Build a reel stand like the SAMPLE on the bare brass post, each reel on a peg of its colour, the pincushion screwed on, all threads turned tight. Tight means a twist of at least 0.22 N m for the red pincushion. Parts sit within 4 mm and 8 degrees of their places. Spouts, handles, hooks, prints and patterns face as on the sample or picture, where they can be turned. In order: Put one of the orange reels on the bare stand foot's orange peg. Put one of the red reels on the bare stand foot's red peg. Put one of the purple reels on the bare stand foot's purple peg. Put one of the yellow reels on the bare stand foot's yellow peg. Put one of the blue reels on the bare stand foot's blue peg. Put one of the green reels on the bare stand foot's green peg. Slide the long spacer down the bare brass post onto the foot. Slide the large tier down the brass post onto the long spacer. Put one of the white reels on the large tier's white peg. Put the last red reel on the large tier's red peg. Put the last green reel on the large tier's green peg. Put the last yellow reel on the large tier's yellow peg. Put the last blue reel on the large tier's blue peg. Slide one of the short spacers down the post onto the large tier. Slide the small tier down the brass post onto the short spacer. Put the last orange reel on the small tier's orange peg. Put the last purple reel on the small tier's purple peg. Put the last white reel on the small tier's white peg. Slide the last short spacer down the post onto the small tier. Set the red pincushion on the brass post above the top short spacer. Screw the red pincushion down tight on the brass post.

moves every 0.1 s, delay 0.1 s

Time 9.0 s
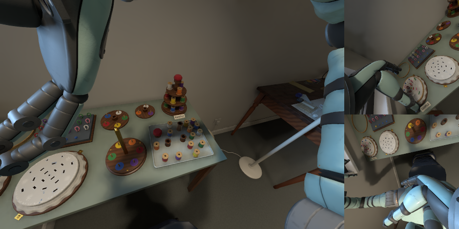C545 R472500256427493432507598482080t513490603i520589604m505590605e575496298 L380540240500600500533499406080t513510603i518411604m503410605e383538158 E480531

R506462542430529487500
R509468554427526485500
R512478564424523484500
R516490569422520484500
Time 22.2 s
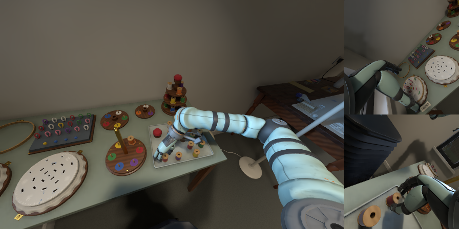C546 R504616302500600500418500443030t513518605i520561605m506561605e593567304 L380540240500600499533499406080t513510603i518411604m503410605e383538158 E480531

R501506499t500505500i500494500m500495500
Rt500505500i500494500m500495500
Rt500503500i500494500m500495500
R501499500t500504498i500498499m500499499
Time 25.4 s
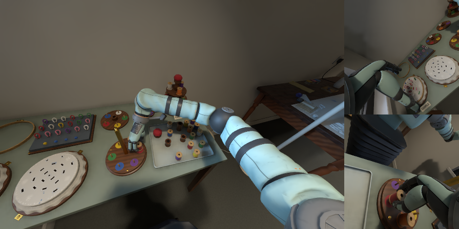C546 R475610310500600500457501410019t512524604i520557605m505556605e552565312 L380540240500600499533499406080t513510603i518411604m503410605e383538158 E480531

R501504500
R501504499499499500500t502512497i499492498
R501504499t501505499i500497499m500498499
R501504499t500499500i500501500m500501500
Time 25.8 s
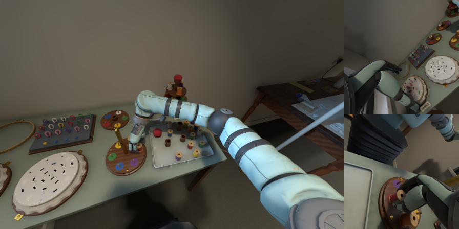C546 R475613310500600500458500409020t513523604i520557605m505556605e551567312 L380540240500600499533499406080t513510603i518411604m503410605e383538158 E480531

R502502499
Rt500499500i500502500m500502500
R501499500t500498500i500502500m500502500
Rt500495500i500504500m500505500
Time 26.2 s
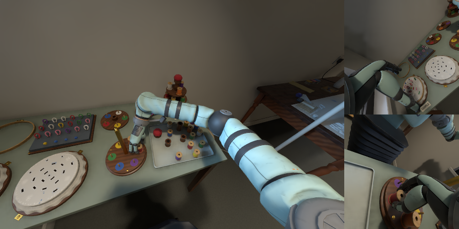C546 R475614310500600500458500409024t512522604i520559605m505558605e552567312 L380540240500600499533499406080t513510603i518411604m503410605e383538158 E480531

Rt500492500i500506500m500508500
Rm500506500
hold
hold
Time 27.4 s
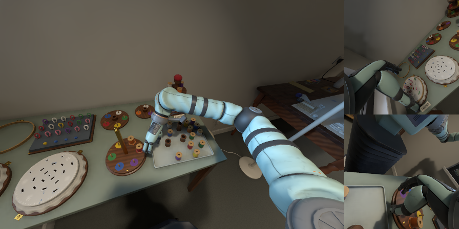C546 R495603306499600501445500416039t513513604i520565606m505565605e573562312 L380540240500600500533499406080t513510603i518411604m503410605e383538158 E480531

R553511496499508499500
R548515496499506500500
R534513496500504500500
R519508497500502499500
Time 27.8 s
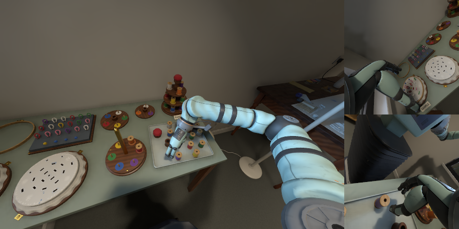C546 R517609304499600500436500423039t513513604i520565606m505565605e599561302 L380540240500600500533499406080t513510603i518411604m503410605e382538158 E480531

R508503499
hold
hold
hold
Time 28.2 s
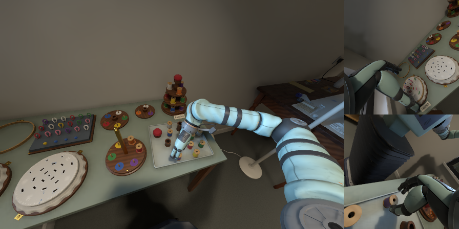C546 R519610304500600500435500424039t513513604i520565606m505565605e601561301 L380540240500600499533499406080t513510603i518411604m503410605e383538158 E480531

R501505499
R500511500t500503500i500497500m500498500
R500513500t500505500i500495500m500496500
R501512499i500494500m500496500
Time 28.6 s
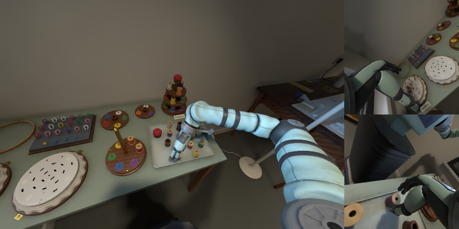C546 R519614305500600500436500424035t513515604i520563606m505563605e600564300 L380540240500600499533499406080t513510603i518411604m503410605e383538158 E480531

R501509499t500504500i500494500m500496500
R500505499t500504500i500494500m500496500
R500502499t500504500i500494500m500496500
R501500499500501500500t500504500i500494500m500496500
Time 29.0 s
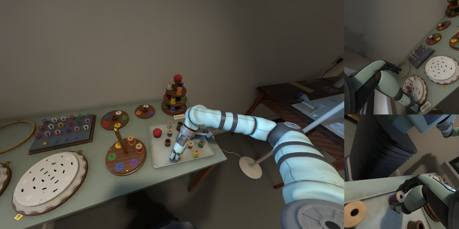C546 R519617304500600500436500424025t513519605i520556606m505559605e600566300 L380540240500600499533499406080t513510603i518411604m503410605e383538158 E480531

Rt500502500i500498500m500496501
Rt500499500m500496501
Rm500495500
Rt500507499i499495499m500498499
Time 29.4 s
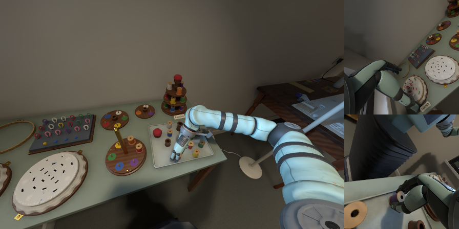C546 R519618304500600500435500424022t513519605i520554606m505554606e600566300 L380540240500600499533499406080t513510603i518411604m503410605e383538158 E480531

Rt501514497i499492498m500497498
R500496500t500511498i499495499m500499499
R498491499t501511497i499495498m500497498
R490483497t501511497i499494498m500496498
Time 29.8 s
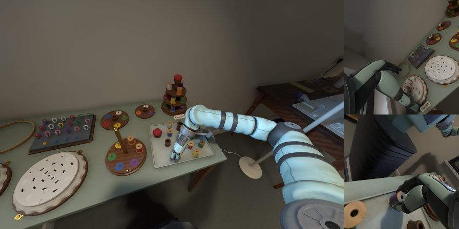C546 R519617304500600500435500424020t513521605i520553606m505555606e600566300 L380540240500600499533499406080t513510603i518411604m503410605e383538158 E480531

R480478496t501512497i499493498m500495498
R468479494
R460482492t501512497e465498518
R455487491e460500517
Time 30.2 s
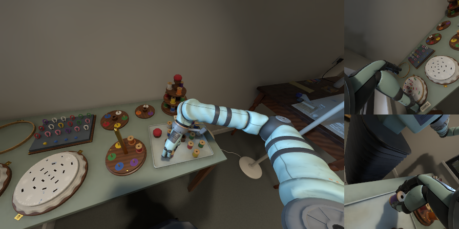C545 R505608302501600500435500424019t513522604i521553606m505555605e589563307 L380540240500600499533499406080t513510603i518411604m503410605e383538158 E480531

R454492491t502514496i498492497m500494497e457504515
R454495491t502516496i498491497m500493497
R455497492
R457497492
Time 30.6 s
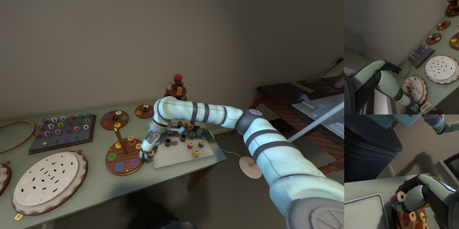C546 R487606299501600500435500424019t513522604i520552605m505555605e575564311 L380540240500600499533499406080t513510603i518411604m503410605e383538158 E480531

R461497492
R473498494
R487499497
R496499499
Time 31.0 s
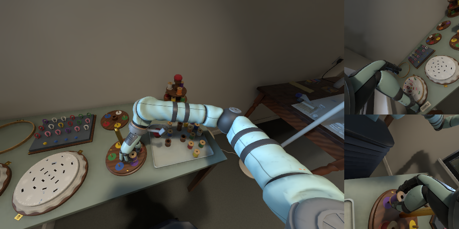C546 R473605296501600500435500424019t513522604i520552605m505555605e559565313 L380540240500600499533499406080t513510603i518411604m503410605e383538158 E480531

hold
R501499500500500501500
hold
R502499499
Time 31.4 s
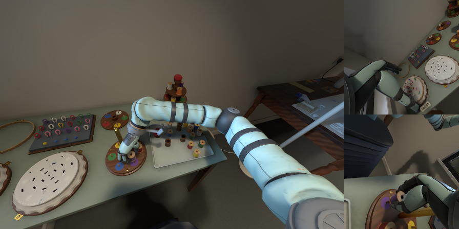C546 R472605296500600500435500424019t513522604i520552605m505555605e557565313 L380540240500600499533499406080t513510603i518411604m503410605e383538158 E480531

R503499498
R503500498
R503502499
R502504499
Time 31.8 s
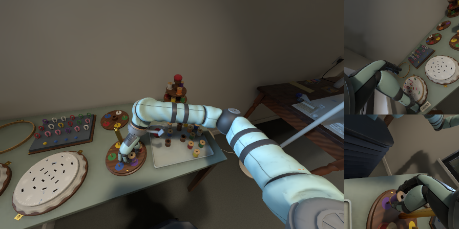C546 R472606296500600500435500424019t513522604i520552605m505555605e558566312 L380540240500600500533499406080t513510603i518411604m503410605e383538158 E480531

R501505499
R501504499
R502504499
R501504499
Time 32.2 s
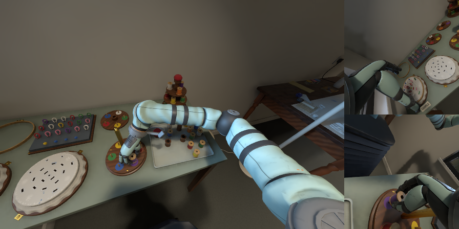C546 R473609295500600500435500424019t513522604i520552605m505555605e558568312 L380540240500600499533499406080t513510603i518411604m503410605e383538158 E480531

R501504500
R501504500
R501504499t503517495
R501504499t502511497i499494498m500496498
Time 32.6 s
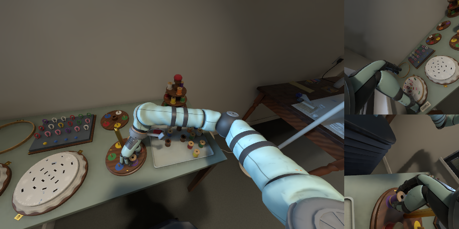C546 R473611296500600500435500424019t513522604i520552605m505555605e558569312 L380540240500600499533499406080t513510603i518411604m503410605e383538158 E480531

R501504500t500503500i500499500m500499500
R501504500t499499500i500501500m500501500
Rt499499500i500501500m500501500
Rt500498500i500502500m500502500
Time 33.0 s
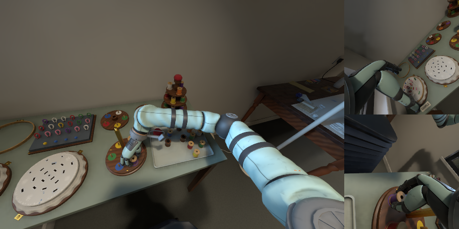C546 R473613296500600500435500424022t513520605i520554606m506556605e558570311 L380540240500600499533499406080t513510603i518411604m503410605e383538158 E480531

Rt500498500i500502500m500503500
Rt500494500i500509500m500507500
Rt500494500i500511500m500508500
hold
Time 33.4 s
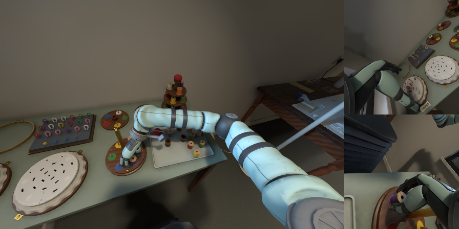C546 R473613296500600500435500424034t512515605i520562606m506563605e558570311 L380540240500600499533499406080t513510603i518411604m503410605e383538158 E480531

hold
hold
R502495498
R504491497
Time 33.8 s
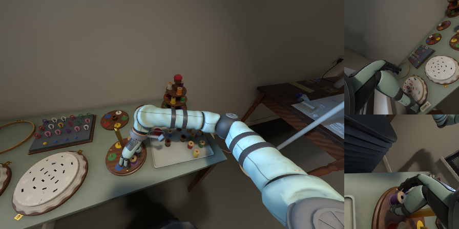C546 R473613296500600500435500424040t512513605i520566606m506565605e558570311 L380540240500600499533499406080t513510603i518411604m503410605e383538158 E480531

R510484493
R519479490500501500500
R531479492500502500500
R541482497500502500500
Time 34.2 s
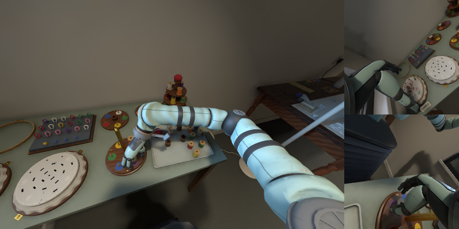C546 R479606293500600500434500425040t512513605i520566606m506565605e563567312 L380540240500600499533499406080t513510603i518411604m503410605e383538158 E480531

R547488505499502500500
R549494511499502500500
R549498514500503499500
R548501515500503499500
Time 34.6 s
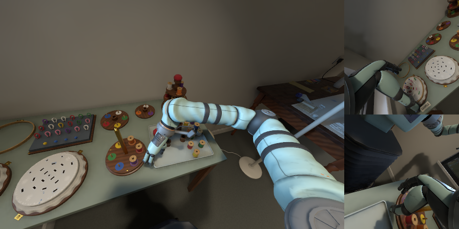C546 R498602296499600500431499427040t512513605i520566606m506565605e583562309 L380540240500600499533499406080t513510603i518411604m503410605e383538158 E480531

R548504516499503499500
R548506516499503499500
R548507515500503500500
R547508514
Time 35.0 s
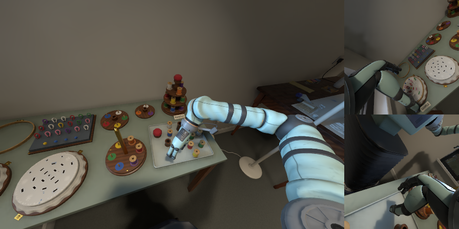C546 R519604303499600500428499431040t512513605i520566606m506565605e601558301 L380540240500600500533499406080t513510603i518411604m503410605e383538158 E480531

R545509513500501499500
R541510511500501499500
R529507507500501499500
R516504503
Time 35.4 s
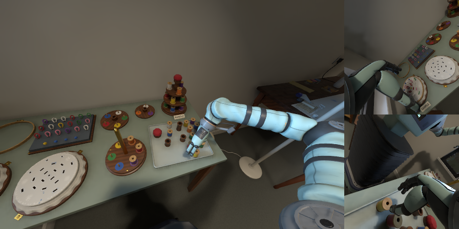C546 R537609308499600500426499432040t512513605i520566606m506565605e614553291 L380540240500600500533499406080t513510603i518411604m503410605e382538158 E480531

R506501501
hold
hold
hold
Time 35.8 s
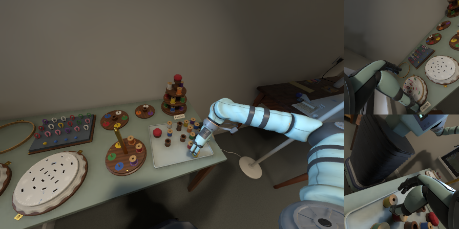C546 R540610309500600500426500433040t512513605i520566606m506565605e616552289 L380540240500600499533499406080t513510603i518411604m503410605e382538158 E480531

hold
hold
R500499499
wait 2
R500505499
R500512498t500504500i500496500m500498501
R501513499t500506500i500494500m500495501
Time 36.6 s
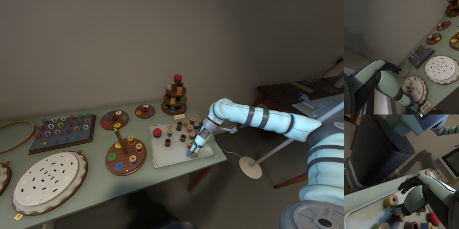C546 R540612309500600500426500432039t512513605i520566606m506565605e615554290 L380540240500600499533499406080t513510603i518411604m503410605e382538158 E480531

R501512500501501500500t500506500i500494500m500495500
R500509499t500505500i500493500m500494500
R500505499t500505500i500493500m500494500
R500502499t500505500i500493500m500494500
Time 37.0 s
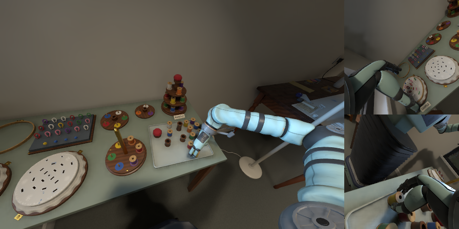C546 R540617309500600500426500433027t513519605i520559606m506560606e615556289 L380540240500600499533499406080t513510603i518411604m503410605e382538158 E480531

Rt500505500i500493500m500494500
Rt500503499i499497499m500498499
Rt501510497i499495498m500496498
Rt502517495i498493497m499494497
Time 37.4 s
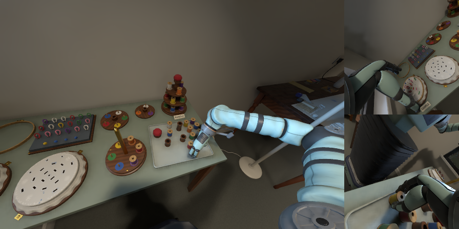C545 R540617309500600500426500433021t512521605i521554606m506555606e615556290 L380540240500600499533499406080t513510603i518411604m503410605e382538158 E480531

Rt502518495m499493497
R501498499i498491497m499492497
R501494499
R500487500m500492497
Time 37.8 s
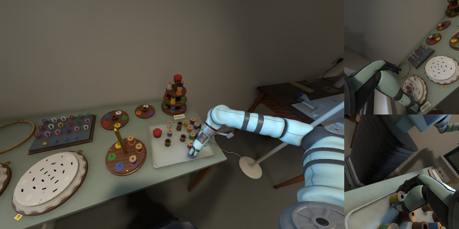C546 R540617309500600500426500433019t513523604i520554605m505555605e615556289 L380540240500600499533499406080t513510603i518411604m503410605e382538158 E480531

R497475503t501517495
R492464506
R481460510
R471461514
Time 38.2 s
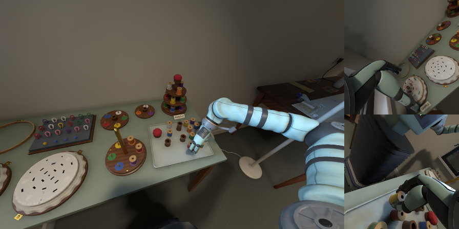C546 R538608310500600501426501433019t512522604i520553605m505555605e614552291 L380540240500600499533499406080t513510603i518411604m503410605e382538158 E480531

R462467515
R455475515e462502529
R451483513e458503528
R449489510
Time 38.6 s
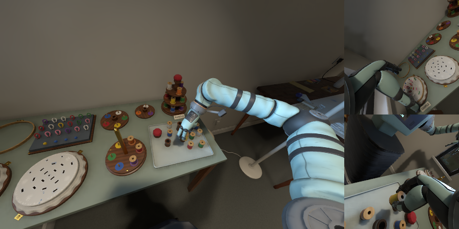C545 R522594317500600500426500433019t512523604i520553605m505555605e601552302 L380541240500600499533499406080t513510603i518411604m503410605e382538158 E480531

R447495508
R447498507
R447502505
R447505503
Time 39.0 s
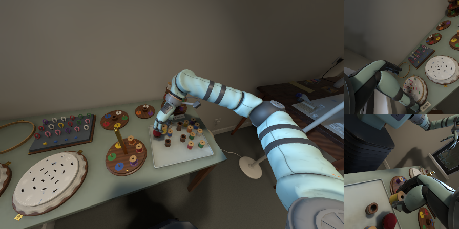C546 R495591322501600500426501433019t512523604i520553605m505555605e574555313 L380540240500600499533499406080t513510603i518411604m503410605e383538158 E480531

R447508500
R448511498
R449514495
R451516492
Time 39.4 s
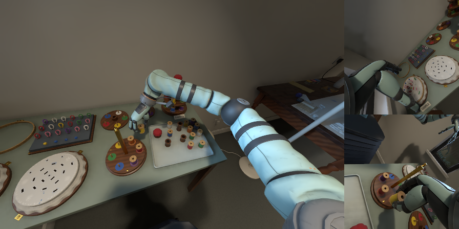C546 R474595322501600500426501433019t512523604i520553605m505555605e557557314 L380540240500600499533499406080t513510603i518411604m503410605e383538158 E480531

R454519488
R459520485
R474515488
R489509493
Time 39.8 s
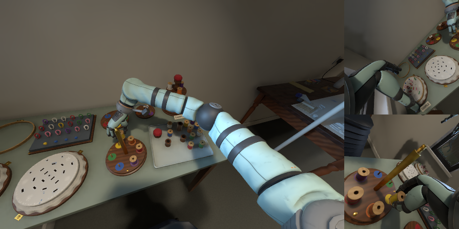C545 R454603317501600500426501433019t512523604i520553605m505555605e537561311 L380541240500600499533499406080t513510603i518411604m503410605e383538158 E480531

R498504496
hold
hold
R501499500500500501500
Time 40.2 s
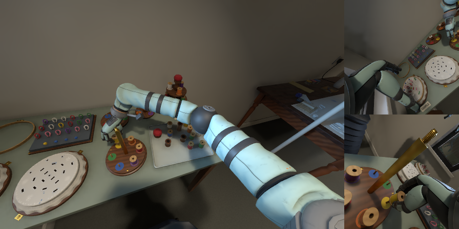C545 R450605315500600500426501433019t512523604i520553605m505555605e534562309 L380540240500600499533499406080t513510603i518411604m503410605e383538158 E480531

hold
hold
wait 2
R502498499
hold
